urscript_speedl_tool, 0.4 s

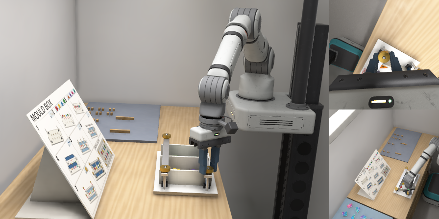R 138 456 1060, 0 100 0, -83 0 -56, 27. Base. Camera 537, 1 27 96, 100 -4 0

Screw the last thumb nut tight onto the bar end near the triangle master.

speedl(in_tool([0.000, -0.001, 0.000, -0.02, 0.01, 1.60]), a=5)
rq_move(203)
set_base([0.000, 0.000, 0.000])
